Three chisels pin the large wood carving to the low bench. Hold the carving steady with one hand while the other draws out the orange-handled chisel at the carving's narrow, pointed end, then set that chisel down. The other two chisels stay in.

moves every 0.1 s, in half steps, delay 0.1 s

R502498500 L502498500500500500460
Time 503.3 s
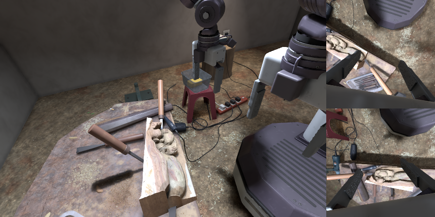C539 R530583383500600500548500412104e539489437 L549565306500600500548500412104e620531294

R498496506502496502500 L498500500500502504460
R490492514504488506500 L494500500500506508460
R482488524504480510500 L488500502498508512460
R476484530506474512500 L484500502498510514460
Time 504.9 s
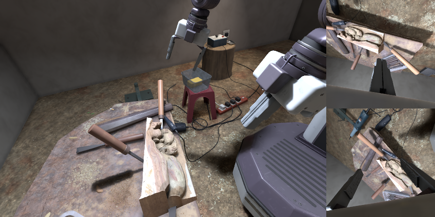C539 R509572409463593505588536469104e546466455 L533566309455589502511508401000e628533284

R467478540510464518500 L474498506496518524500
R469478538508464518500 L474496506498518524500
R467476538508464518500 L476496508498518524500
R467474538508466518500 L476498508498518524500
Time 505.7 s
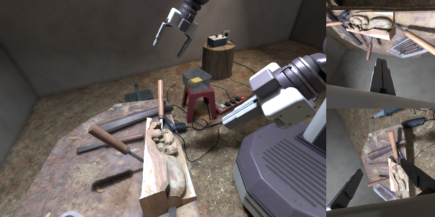C539 R495563425443581492579558518104e549448460 L522566313430570513484503401000e630531270

R480482524506476512500 L488496504498510514500
R482486520504480510500 L488498504498510512500
R490492514504486508500 L492498502498506510500
hold
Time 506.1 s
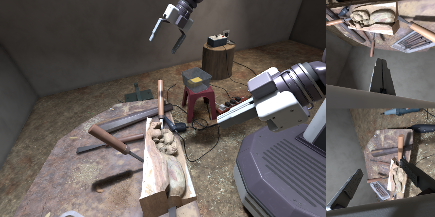C539 R491560429439578486572562531104e550446460 L519566313425565517478500402000e630530268

hold
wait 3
R502496498
L504496500
hold
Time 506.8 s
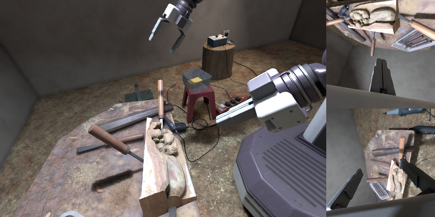C539 R491560429438577486571562532104e550446460 L519566314425564516478500402000e631530268

R502496500
hold
hold
L500500498
R502504500e500508500 L500506500e494504496
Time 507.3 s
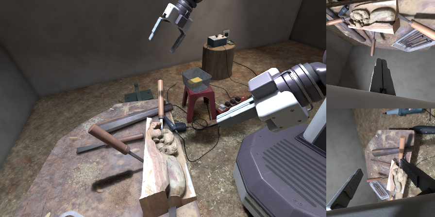C539 R491560429438577486571562532104e550446460 L520566314425564516478500402000e631530268

R502514500e500518500 L502514500e496516496
R502528500e500532500 L502528500e498530498
R502538500e500542500 L502538500e498540500
R502548500e500552500 L502548500e498546502
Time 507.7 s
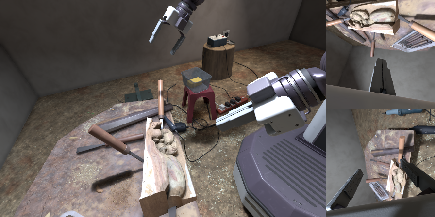C539 R491564429438577486571562532104e550451460 L520570314425564516478500402000e630535267

R502556498e500560500 L502556500e500548502
R504554498e500558500 L502556500e500548504
R504548498e500552500 L502550500e500546502
R502540500e500544500 L502540498e498544500
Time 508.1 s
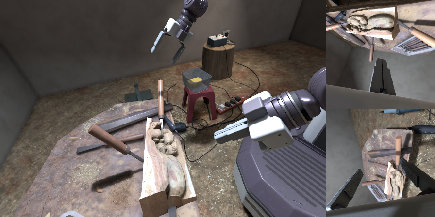C539 R491574429438578486571562532104e550460460 L520580314425564516478500402000e631542267

R500540500e500544500 L502540498e498544500
R500542500e500546500 L502542500e498544502
R502542500e500546500 L502544500e498546502
R502542500e500546500 L502544500e498546502
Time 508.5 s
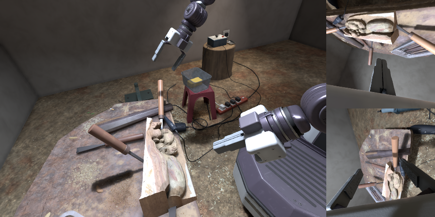C539 R491583429438577486571563532104e550469460 L520588313425564516478500402000e631551267

R502542500e500546500 L500544500e498546500
R502544498e500548500 L502544500e498546500
R502544498e500548500 L502544500e498546500
R500542500e500546500 L502542498e498546500
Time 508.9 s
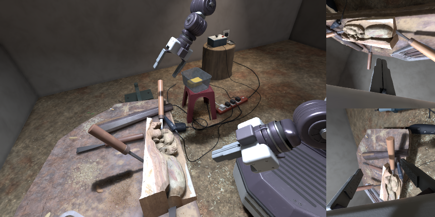C539 R491592429438577486571562532104e550478460 L520598314425564516478500402000e630560267

R502542500e500546500 L500544500e498546502
R502542500e500546500 L500542500e498546502
R502542500e500546500 L502542500e498546502
R502542500e500546500 L502544500e500546500
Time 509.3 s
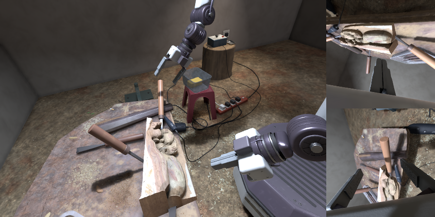C539 R491602429438577486571563532104e550489460 L520607314425564516478500402000e630571267

R502538500e500542500 L502540500e498546500
R502532500e500536500 L502532500e498546498
R502520500 L500518498e498532498
hold
